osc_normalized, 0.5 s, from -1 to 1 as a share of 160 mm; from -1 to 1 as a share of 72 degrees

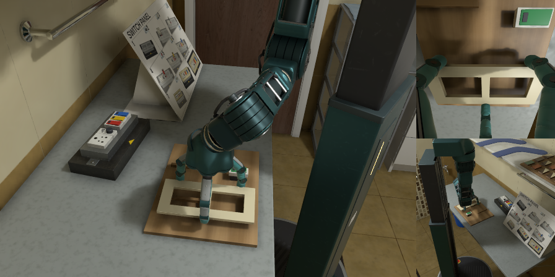R 62 339 46, 4 -2 -100, -100 -6 -3, 127, tips 0 -77 152, 67 39 152, -53 30 154. Base. Camera -264 747 572, 51 -63 -59, -77 -64 2

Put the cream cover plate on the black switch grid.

[0.220, 0.022, 0.242, 0.206, 0.066, -0.278, -0.52, 0.000, 0.000, 0.000, 0.000, 0.000, 0.000, 0.000, 0.000, 0.000, 0.000, 0.000, 0.000]
